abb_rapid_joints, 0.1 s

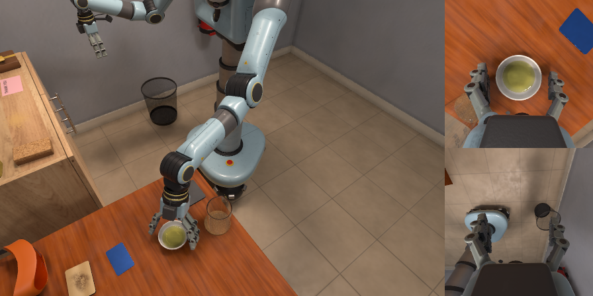R joints 27 27 90 27 -115 0, 485 -407 83, -1 1 -100, 0 -100 -1, 104. L joints 45 27 42 10 -66 23, 627 569 17, 31 26 -91, 64 -77 -1, 104. Torso joints 422. Camera 720 905 777, -40 -53 -75, -82 58 3
T_ROB_R: MoveAbsJ [27.0,26.6,90.1,26.9,-114.9,0.1], vmax, fine, tool0;
T_ROB_R: g_MoveTo 104.0;
T_ROB_L: MoveAbsJ [45.0,26.6,42.4,10.1,-65.8,22.5], vmax, fine, tool0;
T_ROB_L: g_MoveTo 103.7;
Set_torso [422.0];

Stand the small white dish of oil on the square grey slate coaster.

T_ROB_L: MoveAbsJ [45.1,26.5,42.1,10.1,-65.7,22.5], vmax, fine, tool0;
T_ROB_L: g_MoveTo 74.8;
